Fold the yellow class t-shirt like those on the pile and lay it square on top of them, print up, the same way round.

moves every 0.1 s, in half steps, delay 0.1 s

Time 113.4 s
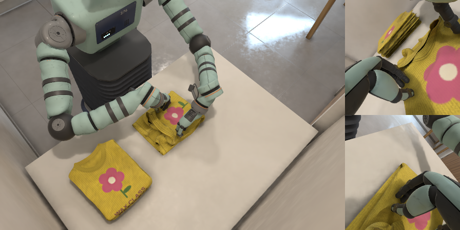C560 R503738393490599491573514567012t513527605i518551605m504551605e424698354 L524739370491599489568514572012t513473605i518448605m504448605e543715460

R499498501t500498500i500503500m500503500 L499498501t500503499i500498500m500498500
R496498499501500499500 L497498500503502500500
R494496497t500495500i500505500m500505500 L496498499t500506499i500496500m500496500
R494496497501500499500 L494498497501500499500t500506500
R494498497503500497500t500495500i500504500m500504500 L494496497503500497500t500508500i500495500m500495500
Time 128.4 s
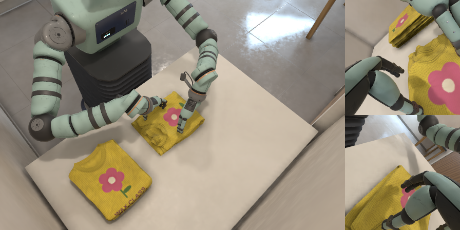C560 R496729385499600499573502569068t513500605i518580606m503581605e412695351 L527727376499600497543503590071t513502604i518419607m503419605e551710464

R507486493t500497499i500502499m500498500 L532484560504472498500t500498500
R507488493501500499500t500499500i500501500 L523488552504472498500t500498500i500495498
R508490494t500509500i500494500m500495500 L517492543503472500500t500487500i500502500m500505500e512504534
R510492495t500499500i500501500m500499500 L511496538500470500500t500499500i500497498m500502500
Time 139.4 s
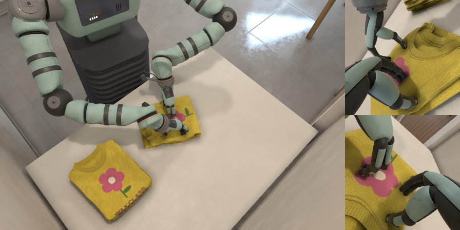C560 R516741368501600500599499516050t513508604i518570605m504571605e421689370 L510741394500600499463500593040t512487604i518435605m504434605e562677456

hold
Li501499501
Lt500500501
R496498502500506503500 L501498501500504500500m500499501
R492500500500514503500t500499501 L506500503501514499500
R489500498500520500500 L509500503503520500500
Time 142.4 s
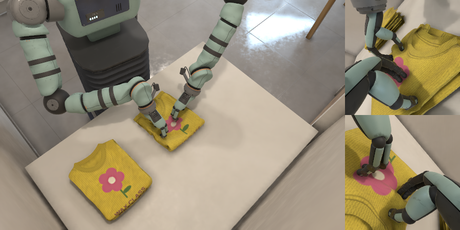C560 R502741372500600500563500422031t513517604i518561606m504561605e413705381 L522741390500600499562501579040t513487604i518434605m504434605e563642449

hold
R499502501 Li499500500
hold
Li499501500
Rm500500501 Lm500501500
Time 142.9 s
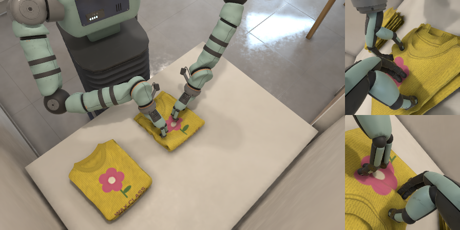C560 R502741372500600500563500422031t513517604i518561606m504561605e413705381 L522741390500600500562500579040t512487604i518434605m503434605e563642448

R497500503t500499501i500501500m500501501 Lt499501501
R496502504t500496501i500505500m500505501
R494502503t500495501i500506500m500506500
R494500503t499496500
R496502504t499493500i500507500m500507500
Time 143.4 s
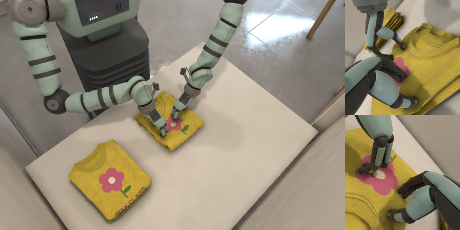C560 R502741372500600500563500422037t513515605i518564606m504564606e413706382 L522741390500600500562500579040t512487605i517434605m503434605e563642448

R496502504t499495500i500505500m500505500 Lt501500500i500500501
Rt499491499i500508499m500508499
R496500502t499493499 Lm500501501
Rt499491499i499507499m499507499 Lt500500499
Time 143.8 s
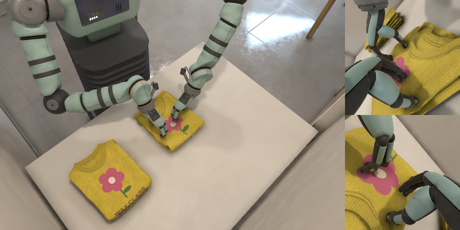C560 R501741373500600500563500422047t513510605i518570605m504570605e412706382 L522741390500600500562500579040t512487605i517434606m503434605e563642448

R497500503m499505500
Lt500501499i501501500
Rt500496500m500502501 Lm500501500
Rt500503501i500497501m500500501 Li500501499
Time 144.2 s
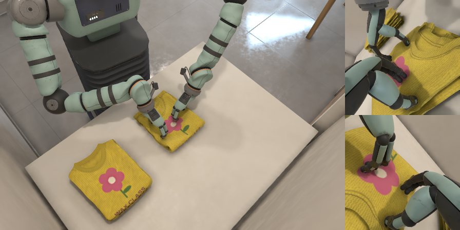C560 R501741373500600500563500422060t512503604i517576604m503575604e412706382 L522741390500600499562500579040t512487604i518435606m503434606e563641448

Rt501509501i500493501m500497501 Lm500501499
Rt501514500i500489500m500495500 Li500500499
Rt501515499i500489500 Lm500500499
Rt501510499m500496500
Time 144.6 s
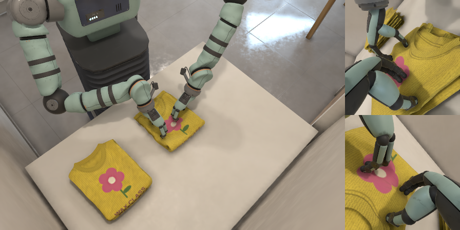C560 R501741373500600500563500422047t513511605i517569605m503572605e412706382 L522741390500600499562500579040t512487604i518435605m503435605e563642448

Ri500494500m500495500
Rt500503500m500495500
Rt499501500
Lt501500501i500500501m500500501
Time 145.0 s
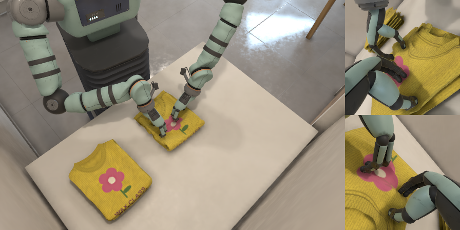C560 R501741373500600500563500422035t514518604i517564605m503567605e412706382 L522741390500600500562500579040t513487604i518435605m504434605e563642448

R499492501t500498500i501500500m500500501 L497492503503496500500
R499480501t500493500i501505500m500504500 L497480503503494500500t501501501i499499501m500499501
R499474501t500489500i500510500m500507500 L496474502500492500500i499499500
R499474501t500489500 L494474503500492500500t500501500m500499500
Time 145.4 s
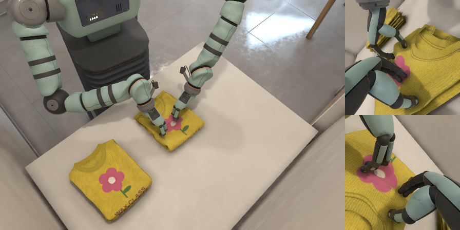C560 R501739373500600500563500422040t513514604i518565605m503568605e412706382 L522738390500600500559500580041t513488605i518434606m504434606e563640449

R496476504500494500500i500506500m500504500 L490478510501484501500t499501499i500498499
R492478506500490500500 L488480516503474500500m500499500
R485478510500488500500 L488480522501468499500t499502500i500498500m500498500
R481480512500486500500 L485480525499466499500
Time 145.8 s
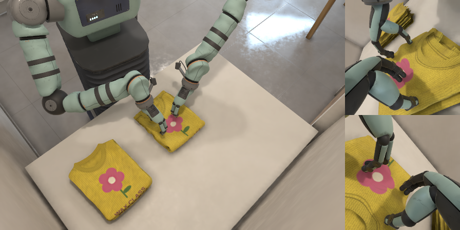C560 R500734374500600500567500425055t513505604i518573605m503573605e412705381 L520734393500600502547498588044t513489604i517432605m504433606e568645457

R476482514501486501500 L481482529499464499500t500503500i500498500m500497499
R474484516501486501500 L480484530500464500500t500501500m500499500
R474486516501486499500 L478488529500466500500t500503500i500497500m500497500
R477490516501486499500 L480492528500466500500t500501500i500499500m500499500
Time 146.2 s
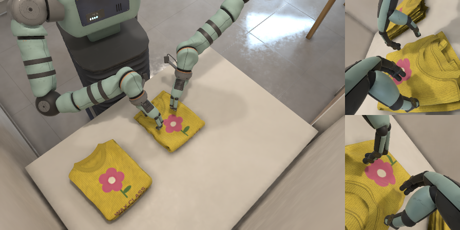C560 R495731377500600500574500433056t513505604i518573605m503573605e407704379 L517730399500600501521499598048t512491605i517430605m503430605e572653466

R479496516500488500500 L481496523500468500500t500502500i500498500m500498500
R482498516500492500500 L482498519500470500500
R485500516500494500500 L482500516499470499500t500502500m500498500
R484502515500494500500 L482502516499470499500i500499500e489524482
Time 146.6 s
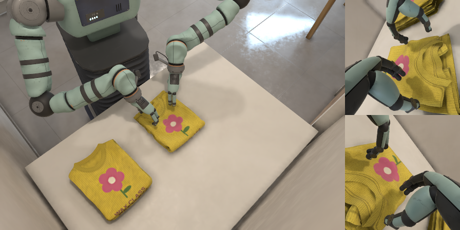C560 R491730380500600500579500439056t513505604i518573605m503573605e402705378 L513730404500600501497499600052t512493605i517428605m503428605e571659466

R484504515500492500500 L482504516500470500500e488524478
R484506515501492501500e486498495 L485508516500470500500t500501500i500498500m500499500
R485510516501494501500e486498498 L485510513500470500500
R488512513500494500500 L486512512501472499500
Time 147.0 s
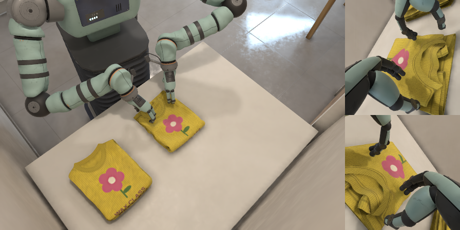C560 R488732384500600501583501444056t513505604i518573605m503573605e398705378 L510732407499600500475499597054t512494605i517427605m503427605e569665463

R490508510 L489508509501482499500
R495502506500498500500 L495502506
hold
hold
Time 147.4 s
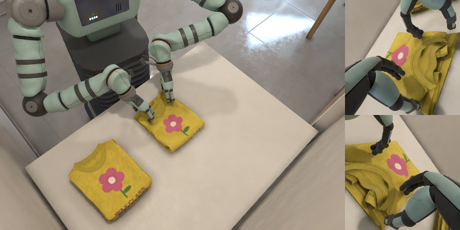C560 R486734385500600501584501446056t513505604i518573605m503573605e396705379 L508734408500600501464499593055t512494605i517426605m503427605e566670460

hold
hold
R500506500498500496500t500501500 L497506500496498499500
R503516497496500493500 L499516499491498497500
R503518497496500493500 L499520499491500497500
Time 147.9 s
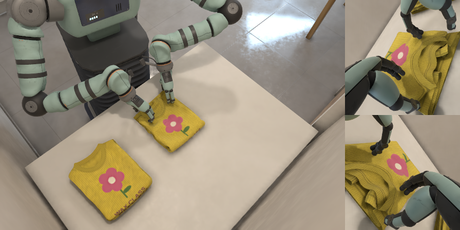C560 R487735385501600500584499446055t513505604i518573605m503573605e395705379 L509735408500600499463501593055t512494605i517426605m503427605e566671460

R504518498496500493500t500500501 L500518500493502496500
R504520498496500493500 L500518500493500496500
R504518498496500493500 L499518499491500497500
R501510499 L499510499
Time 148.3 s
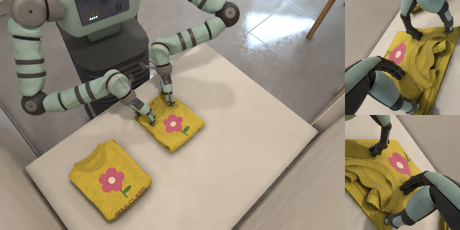C560 R488740384506600496584493446055t513505605i518573605m503573605e393707381 L509740407503600493464507593055t512494605i517426605m503427605e565676461

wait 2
Rt500499500i500499500
Rt500503500i500496500m500498500
Rt500507500i500494500m500497500 L500498500
Rt500508500i500494500m500497500
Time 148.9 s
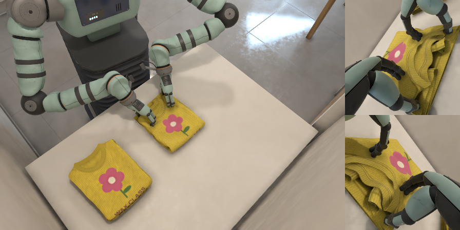C560 R488741384507600496584491446053t513506605i518571605m503572605e393708382 L509741407503600492464509593055t512494605i517426605m503427605e564678462

Rm500497500
Rt500503499i500497500m500496500
Ri500497500m500496500
Rm500496500
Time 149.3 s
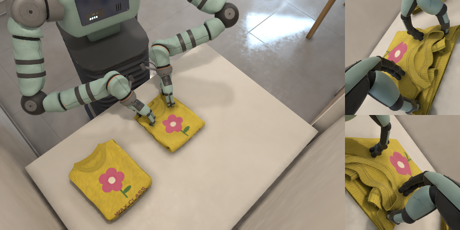C560 R488741384507600496584491446042t513513605i518566605m503569605e393708382 L509741407503600492464509593055t512494605i517426605m503427605e564678462

Ri500498500m500497500
R499498501m500497500
R499500501 L500502500
R499502501i500499500 L500504500
R499502501 L497502500
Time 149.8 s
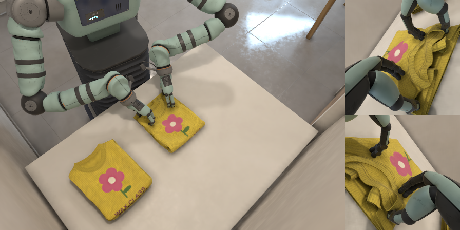C560 R488741384508600496584491446039t513513604i518564605m503565605e393708382 L509741406503600492464509593055t512495605i517426605m503427605e564678462

R499502501 L499502501
Ri500499500 L499502501t501501500
R500500500 Lm500499500
R500502500m500498500 Li501500500
hold
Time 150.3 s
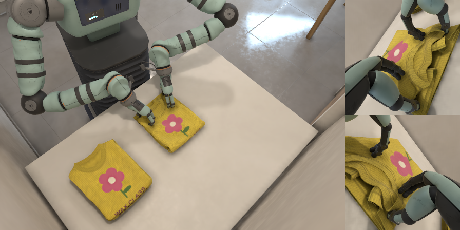C560 R488741384508600495584491446039t513513604i518564605m503565605e393708382 L509742406503600492464509593055t512495604i517426605m503427605e564678462

L499502501
R499502501 Lt502501500
Li500501500
hold
hold
R497504500
hold
R499502501
Lt502501500
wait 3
Lm500499500
hold
Li499500501
hold
Lt503501500
hold
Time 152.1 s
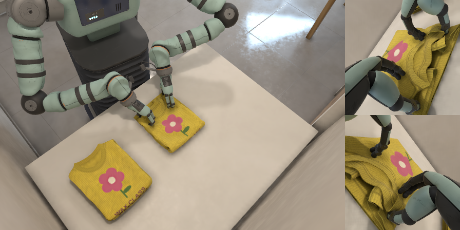C560 R488742384508600495584491446038t513513604i518564605m503564605e393708382 L509742407503600492464509593056t512495604i517427606m503426605e564678462

Lt502500500i500497499
Rm500499500 L500502500t500498500i501500499m500502500
L500502497499500499500t500497500i501502499m500503500
Rt500501500i500501500m501500500 Lt500496500i500504500m500504500
Rm501500500 L501500496t500492500i500504500m500502500
R500504500499502501500m500500501 L501502496497500500500t501480498i500511499m500506499
